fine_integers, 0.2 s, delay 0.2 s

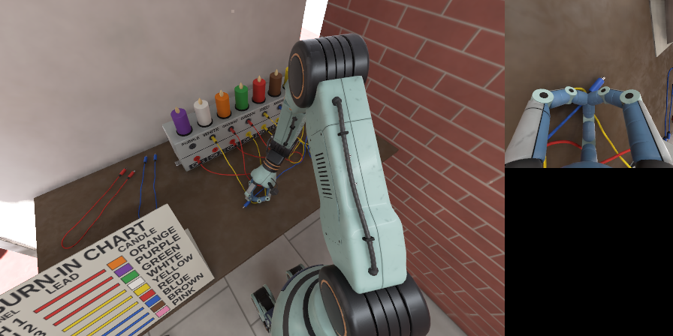R 362 11 11, -15 58 -80, 73 61 30, 0, tips 0 -8 132, 5 1 132, -6 3 132. Base. Head -28 54. Camera 38 176 710, 52 -28 -81, -47 -88 0
36246,1083,1056,-10184,-24667,-7045,0,0,-842,13168,480,136,13171,-608,325,13217,0,0,0,-4865,9396

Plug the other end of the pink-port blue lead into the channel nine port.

36248,1066,3997,-10176,-24670,-7082,0,0,-151,12685,-620,-365,12383,492,-276,12329,5,-3,3,-4862,9396
